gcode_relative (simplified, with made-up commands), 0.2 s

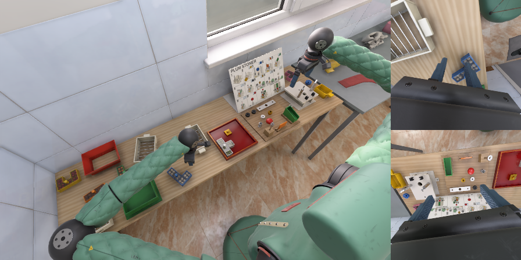R 524 -548 321, 0 0 -100, 0 100 0, 110. L 593 110 115, 3 3 -100, -78 63 0, 42. Base. Camera 216 272 958, 50 -28 -82, -58 -81 -8

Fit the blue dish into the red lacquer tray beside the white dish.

T1 G91 G1 X0.0 Y0.1 Z0.1
T2 G91 G1 X3.3 Y48.1 Z-8.3 A-0.9 B0.5 C11.3 S41.8
